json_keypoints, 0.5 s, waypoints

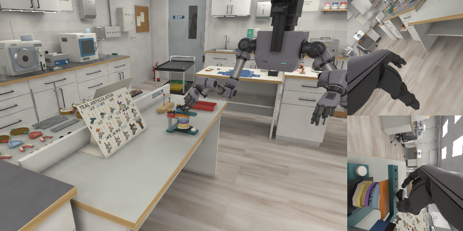R 630 -335 158, 57 -46 -68, 70 70 12, 24, tips 15 20 124, 23 73 125, 5 44 73, -11 40 65, -27 38 58. L 470 360 214, 0 0 -100, -98 17 0, 96, tips 15 10 124, 26 -103 125, 5 -104 125, -11 -40 66, -27 -37 59. Base. Camera 1729 465 650, -72 -58 -37, -63 78 0
{"right": {"points": [560.9, -279.5, 239.1, 614.1, -349.9, 155.0, 644.9, -319.3, 160.2], "thumb": [14.8, 19.7, 124.3], "index": [22.8, 73.0, 125.5], "middle": [5.0, 43.8, 72.7], "ring": [-11.3, 40.2, 65.2], "little": [-27.2, 38.4, 58.4]}, "left": {"points": [469.1, 360.5, 334.0, 412.4, 370.5, 213.8, 526.6, 350.2, 214.2], "thumb": [14.8, 10.0, 123.7], "index": [25.7, -103.3, 124.8], "middle": [5.0, -104.0, 125.4], "ring": [-11.3, -40.0, 65.7], "little": [-27.0, -37.4, 59.4]}, "base": [0.0, 0.0, 0.000]}

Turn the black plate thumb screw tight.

{"right": {"points": [561.5, -280.1, 270.1, 614.7, -350.6, 186.0, 645.5, -320.0, 191.2], "thumb": [15.5, 19.7, 124.3], "index": [23.2, 73.0, 125.5], "middle": [5.0, 43.2, 73.6], "ring": [-11.4, 40.2, 65.6], "little": [-27.4, 38.1, 59.6]}, "left": {"points": [469.1, 360.3, 333.9, 412.4, 370.2, 213.6, 526.6, 349.9, 214.1], "thumb": [14.9, 10.2, 123.8], "index": [25.8, -103.3, 124.8], "middle": [5.0, -104.5, 125.4], "ring": [-11.4, -40.0, 65.8], "little": [-27.4, -37.8, 59.0]}}
